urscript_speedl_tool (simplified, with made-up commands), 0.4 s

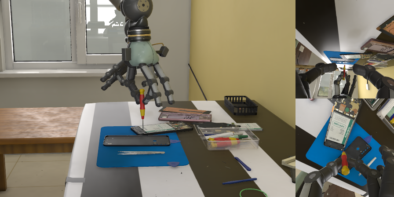R -13 250 1096, 5 99 -9, 72 -10 -69, 5, tips 0 -13 144, 23 78 145, 0 10 145, -23 78 145. L -33 263 1324, 4 71 -71, 100 0 5, 29, tips 0 24 129, 23 -102 129, 0 -23 131, -23 -103 129. Base. Camera 1051, 0 22 97, 100 0 0

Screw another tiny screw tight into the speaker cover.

right: speedl(in_tool([0.002, -0.007, -0.001, 0.05, -0.18, 2.15]), a=5)
right: rq_move(255)
right: set_thumb([0.000, 0.000, 0.000])
right: set_index([0.000, 0.000, 0.000])
right: set_middle([0.000, 0.000, 0.000])
right: set_ring([0.000, 0.000, 0.000])
left: speedl(in_tool([0.000, 0.000, 0.000, 0.00, 0.00, 0.00]), a=5)
left: rq_move(196)
left: set_thumb([0.000, 0.000, 0.000])
left: set_index([0.000, 0.000, 0.000])
left: set_middle([0.000, 0.000, 0.000])
left: set_ring([0.000, 0.000, 0.000])
set_base([0.000, 0.000, 0.000])
